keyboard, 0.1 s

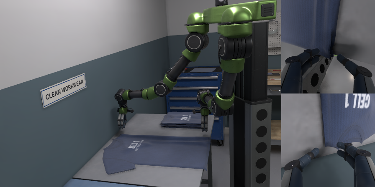R -200 726 1940, -14 94 -31, -26 -34 -91, 45, tips 0 -32 145, 12 30 147, -12 30 147. L 366 727 1753, -10 94 -32, 26 34 90, 44, tips 0 31 145, 12 -30 147, -12 -30 146. Base. Camera 805, -2 25 97, 100 9 0

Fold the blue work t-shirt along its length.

R> r6 s1 i1 l1 L> r6 s1 i1 l1
